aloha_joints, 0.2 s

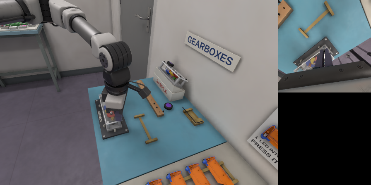R joints -10 92 100 121 94 80 -44, 509 -313 66, 0 0 -100, -92 -39 0, 4. Torso joints 647. Base. Camera 241 -512 444, 70 33 -63, 47 -88 5
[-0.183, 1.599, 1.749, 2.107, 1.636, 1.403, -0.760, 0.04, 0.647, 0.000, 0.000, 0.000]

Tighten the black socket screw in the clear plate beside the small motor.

[-0.183, 1.599, 1.749, 2.107, 1.636, 1.403, -0.760, 0.14, 0.647, 0.000, 0.000, 0.000]
